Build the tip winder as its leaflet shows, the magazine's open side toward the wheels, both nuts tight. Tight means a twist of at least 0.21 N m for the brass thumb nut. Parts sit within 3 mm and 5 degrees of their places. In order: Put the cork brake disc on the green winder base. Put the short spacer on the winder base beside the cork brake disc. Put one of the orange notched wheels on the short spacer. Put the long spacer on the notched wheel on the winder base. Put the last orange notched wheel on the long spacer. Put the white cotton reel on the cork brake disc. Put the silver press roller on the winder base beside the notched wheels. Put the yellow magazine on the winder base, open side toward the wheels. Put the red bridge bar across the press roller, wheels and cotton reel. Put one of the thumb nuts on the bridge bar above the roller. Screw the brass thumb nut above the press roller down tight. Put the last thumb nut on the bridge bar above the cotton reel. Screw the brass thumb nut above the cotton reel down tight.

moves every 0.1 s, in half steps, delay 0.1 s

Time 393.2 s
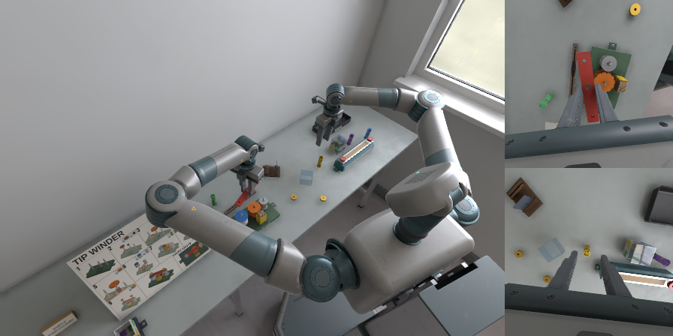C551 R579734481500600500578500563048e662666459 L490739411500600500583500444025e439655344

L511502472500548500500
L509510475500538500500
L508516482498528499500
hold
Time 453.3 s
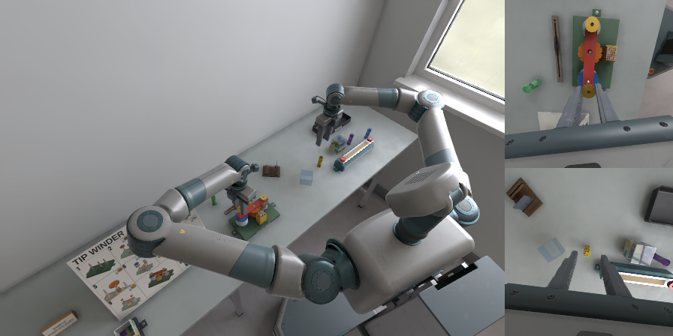C551 R579734481500600500578500563048e662666459 L483742391500600499578499437027e434654324

L505524503
L504528500
L503528499
L501530498
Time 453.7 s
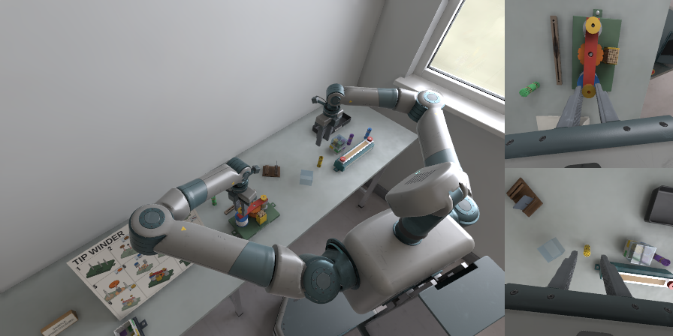C551 R579734481500600500578500563048e662666459 L483746392501600500578499437027e434656326

L501528498
L501520498
hold
hold
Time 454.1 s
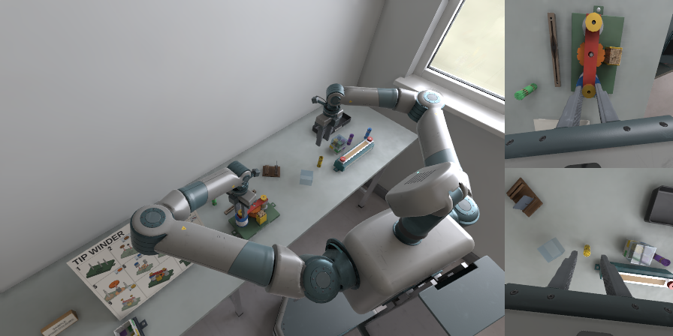C551 R579734481500600500578500563048e662666459 L483751392500600500578500437027e434658328

hold
L503500499500540500500e502498508
L503500499500582500500
L503500499500618500500
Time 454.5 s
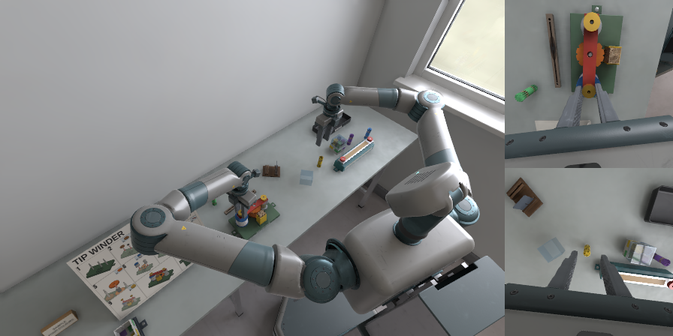C551 R579734481500600500578500563048e662666459 L483751392500600500573500432027e434658328

L503500499500634500500e500506504
L503500499500640500500
L503500499500642500500e500504504
L503500499500644500500
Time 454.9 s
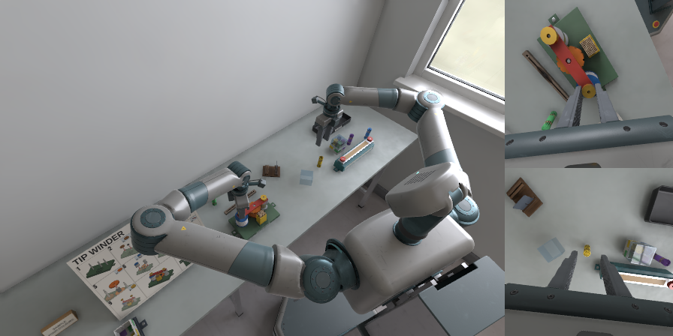C551 R579734481500600500578500563048e662666459 L483751392500600500514500401027e434659328

L503500499500644500500e500504504
L503500499500642500500
L503500499500642500500e500504504
L503500499500642500500
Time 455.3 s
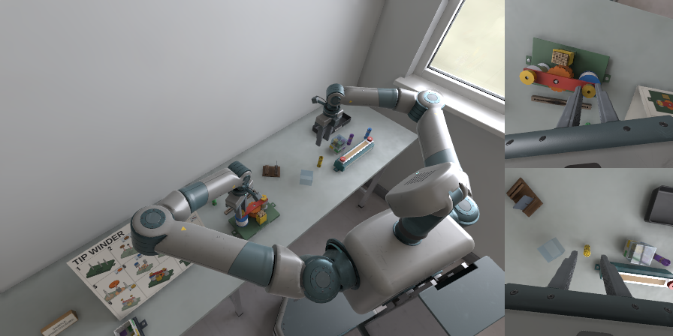C551 R579734481500600500578500563048e662666459 L483751392500600500443500418027e433659328

L503500499500642500500
L503500499500644500500e499504502
L503500499500644500500
L504500498500644500500
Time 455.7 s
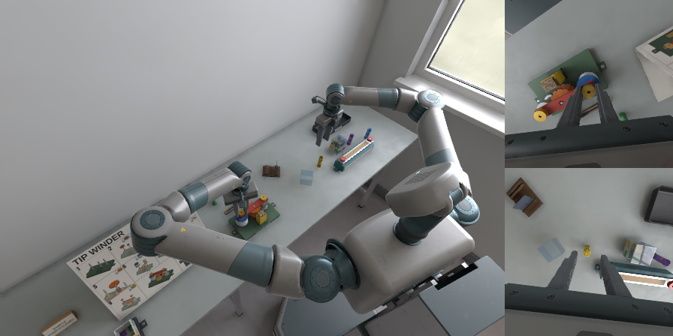C551 R579734481500600500578500563048e662666459 L483751392500600500403500478027e433660328

L504500498500636500500e502504505
L504500498500600500500
L504500498500560500500
hold
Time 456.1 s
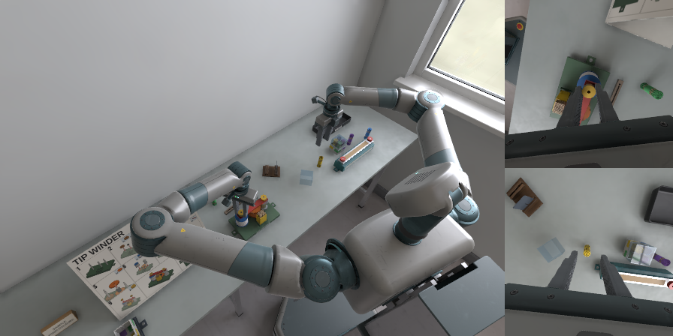C551 R579734481500600500578500563048e662666459 L483751392500600500409499541027e433661327

hold
hold
hold
L503500499500500500512
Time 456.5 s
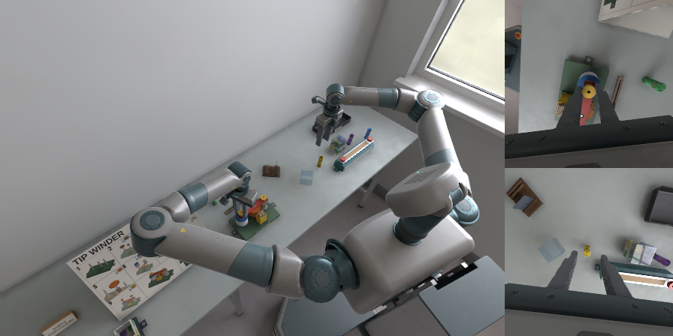C551 R579734481500600500578500563048e662666459 L483751392500600501412499548027e433661327

hold
hold
hold
L501498498500492500500
L501498498500456500500
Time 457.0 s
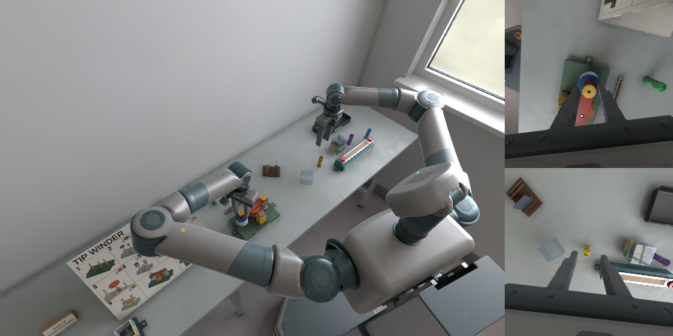C551 R579734481500600500578500563048e662666459 L484751392500600500412500548039e433661328

L501498498500412500500e502498505
L501498498500376500500
L501498498500356500500e503494506
L501498498500350500500
